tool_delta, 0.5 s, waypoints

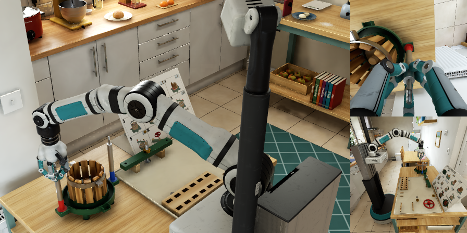R -428 1041 1304, 0 100 0, -94 0 33, 14, tips 0 -14 146, 14 -5 146, 10 12 145, -8 13 146, -13 -4 146. Base. Camera 1251, 0 52 85, 100 0 0

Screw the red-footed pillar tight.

R499501499500500621486t500521486i471512476m482477479r516475478l530509477 B500500500
